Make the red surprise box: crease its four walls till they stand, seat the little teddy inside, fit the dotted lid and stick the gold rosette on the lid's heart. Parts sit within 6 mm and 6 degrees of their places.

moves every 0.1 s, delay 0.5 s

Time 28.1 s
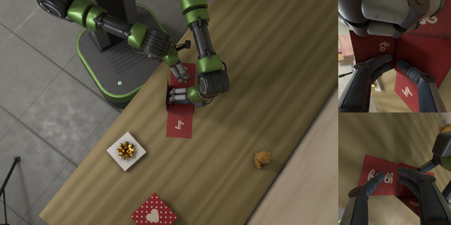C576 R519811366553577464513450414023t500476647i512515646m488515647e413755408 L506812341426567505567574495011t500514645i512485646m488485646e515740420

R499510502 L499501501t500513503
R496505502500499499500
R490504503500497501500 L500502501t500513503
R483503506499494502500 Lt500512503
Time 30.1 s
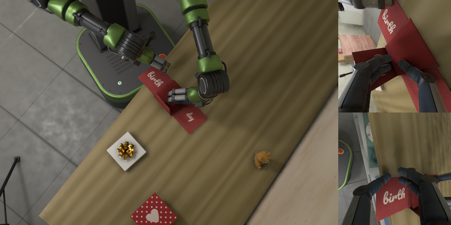C576 R491815374562578493565444449015t500483646i512515646m488515647e398754418 L505812341426567505566575494014t500517646i512485646m488485646e515739420

R474501467490479502500 Lt500510502
R478501465490479502500t500496501
R482501466491480501500 Lt500508501
R486501469492483501500
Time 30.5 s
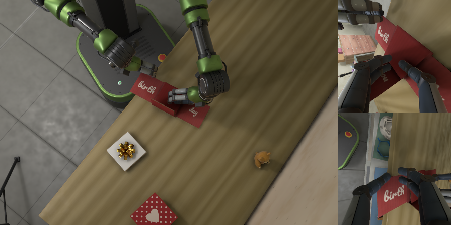C576 R480815366560580501577443473016t500482646i512515646m488515647e399754420 L505812340426567505567574494015t500518646i512485646m488485646e515739420

R490501476493487500500t500496501 Lt500507501
R493500483495491500500t500496501 Lt500506502
R495495491 L499502503
R497490497 Lt500506502
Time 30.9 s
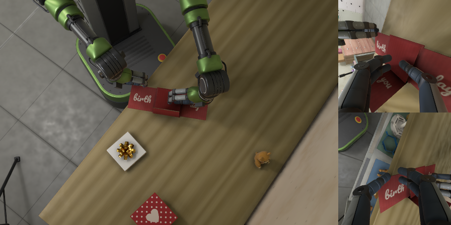C576 R472815354558581508582442502015t500483646i512515646m488515647e402754419 L506812340426567505567574494016t500519646i512485646m488485646e515739420

R499486499 Lt500505502
R500485498t500499500
R503491490t500501499 Lt500505502
R505497482t500504499 Lt500505502
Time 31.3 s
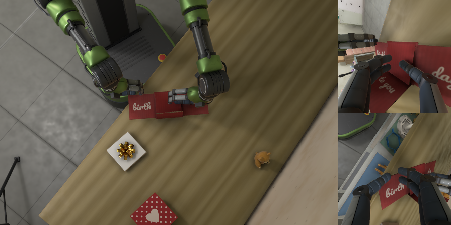C576 R470815349557582510581442512016t500482646i512515646m488515647e404755417 L505812340426567505567574494015t500518646i512485646m488485646e514740420

R506506480 Lt500504501
R506511483
R504513489
R502511494
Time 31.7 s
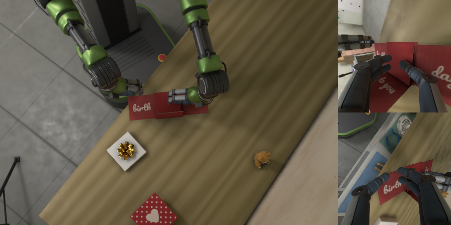C576 R470810348557582509581442513018t500480646i512515646m488515647e405755417 L505812340426567505567574495015t500518646i512485646m488485646e514740420

R500507498 Lt500504501
hold
hold
hold
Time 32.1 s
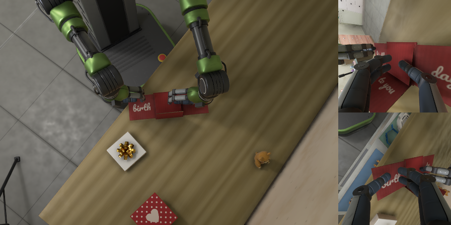C576 R472813341557582510581443513015t500483646i512515646m488515647e408755411 L506812340426567505567574495014t500517646i512485646m488485646e514740420

Rt500497501 L500499503500495500500t500503501
L500497504500491500500t500503502
Rt500496501 L500496505500487500500
L500494503500487500500t500502501
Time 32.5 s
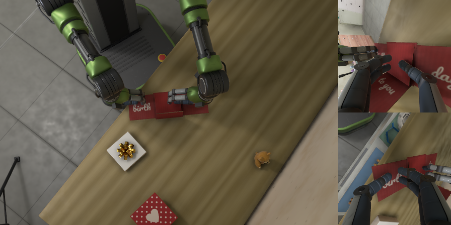C576 R472815341557582509581443513012t500486645i512515646m488515647e409755411 L505812341426567505567574495014t500517646i512485646m488485646e514740420

Rt500495501 L500489499500490500500t500500501
Rt500495502 L500482495t500499499
Rt500495502 L496471494t500498499
Rt500495502 L492461496
Rt500494502 L489455498t500498499
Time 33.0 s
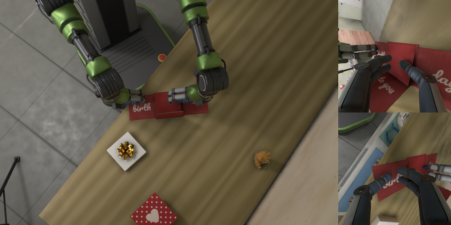C576 R472815341557582509581443513012t500486645i512515646m488515647e409755411 L505812341426567497567574502017t500519647i512485646m488485646e513743425

L488455499
L491464497
L495478496
Rt500493502 L499497497
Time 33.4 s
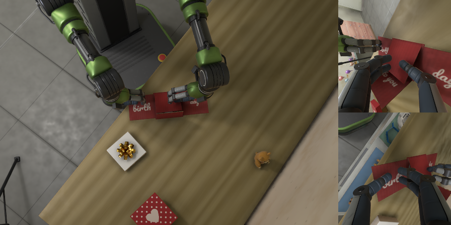C576 R472815341557582509581443513013t500485645i512515646m488515647e409755411 L505805340427567492567574506015t500518646i512485646m488485646e513743426

Rt500493503 L501514500
L501528504
Rt500492503 L500535508
R500502501 L499528514
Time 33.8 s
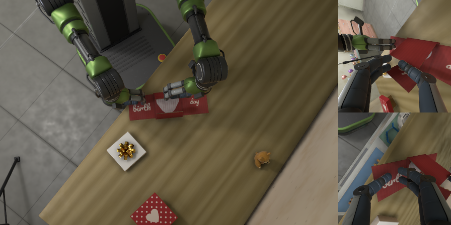C576 R472815341557582509581443513013t500485645i512515646m488515647e409755411 L501791339427568492567574506014t500516646i512485646m488485646e512744426

L498516521
L498505523
L499500520
Rt500491502 L507499509499500499500
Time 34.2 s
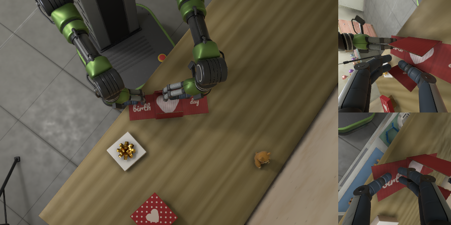C576 R472815341557582509581443513013t500485645i512515646m488515647e409755411 L501797339426567493567574506014t500516646i512485646m488485646e512744426

L517501499497500498500
L526504493492499495500
R500501501 L532507491487499491500
R503497501 L534511491484499488500
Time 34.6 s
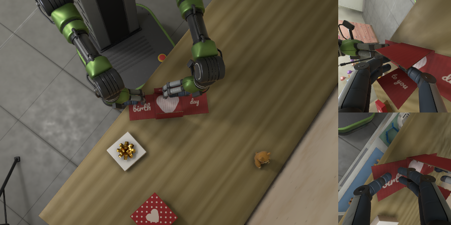C576 R472815341557582509581443513013t500485645i512515646m488515647e409755411 L501802345426567493567574506014t500516646i512485646m488485646e511747433

R506491502499500500500t500491503 L534514490484498486500
R504486502498500500500 L529521488488498486500
R499484502496501500500 L523527487493498487500
R490489501491502499500t500504498 L515526491497498491500
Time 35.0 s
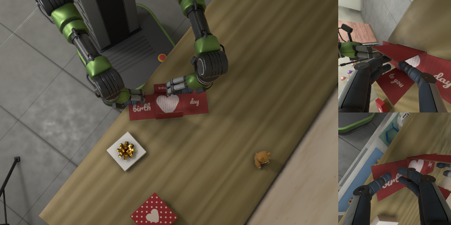C576 R473815341557582509581443513013t500485645i512515646m488515647e409755411 L507802345429569489569572502014t500516646i512485646m488485646e512748435

R483496500486503498500t500507498 L508521496
R476503499482504497500t500507498 L503512500
R474506499482505497500
R476508499487504498500
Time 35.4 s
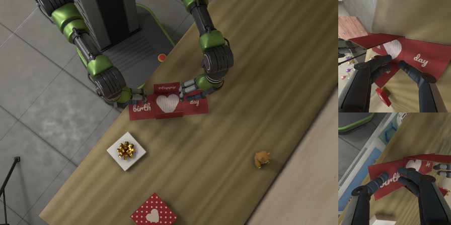C576 R474812341557582508581443514022t500477648i512515646m488515647e409755411 L518808340440576475579560493014t500516646i512485646m488485646e512749437

R480508499493502499500
R488506499 Lt500503501
R494503500499500500500
Lt500504501
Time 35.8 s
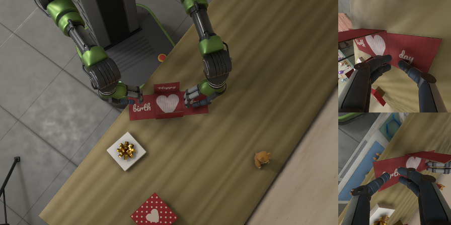C576 R468811340558581493580444520016t500483646i512515646m488515647e402754422 L522815338445579473583555493012t500514645i512485646m488485646e512748436

Lt500505502
hold
Lt500506502
Lt500506502
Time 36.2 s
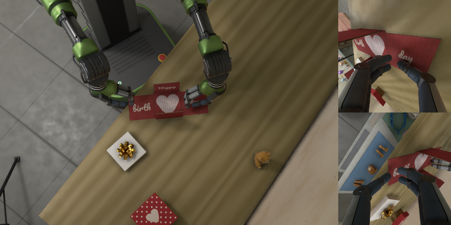C576 R462813339559579485580445523015t500484646i512515646m488515647e400753426 L522815338445579473583555493011t500514644i512485646m488485646e512748436

hold
R500499497 Lt500507502
R500498490
R502500487
R504507489 Lt500508502
R506510495
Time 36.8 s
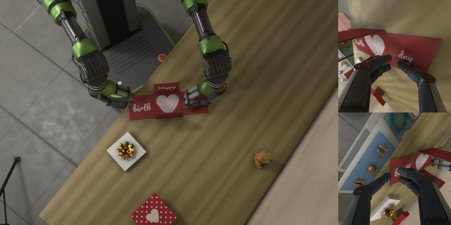C576 R462813339559579485580445523015t500484646i512515646m488515647e400753426 L522815338445579473583555493011t500514645i512485646m488485646e512748436

R507507499 Lt500508503
R507503501 Lt500509503
R508502502
R507500502
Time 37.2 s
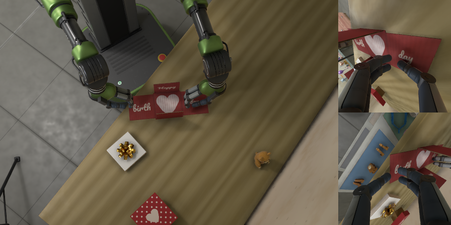C576 R463814336559579485580445523015t500484646i512515646m488515647e401754424 L522815338445579473583555493012t500514645i512485646m488485646e512748436

R506497502t500497501 Lt500509503
R506495501
R506492501
R506488501 Lt500509503
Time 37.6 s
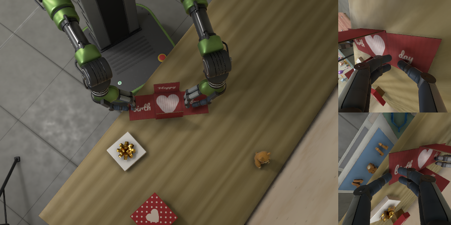C576 R465815335559579484580445523013t500486645i512515646m488515647e402754422 L521815338445579473583555493012t500515645i512485646m488485646e512748436

R506482501t500504499
R509476501
R513470502499501500500t500507498 Lt500510503
R520466502499501501500t500509498
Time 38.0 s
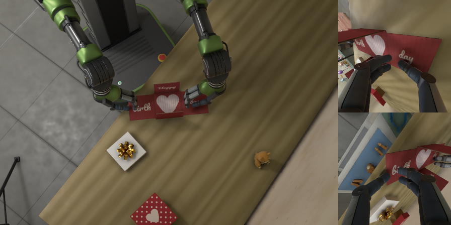C576 R466814336558580485581445523018t500480646i512515646m488515647e402754421 L521814338445579473583555493013t500515645i512485646m488485646e512748436

R527464503499501502500t500510497
R534467504t500511497
R541472505
R545479507501499499500t500506499
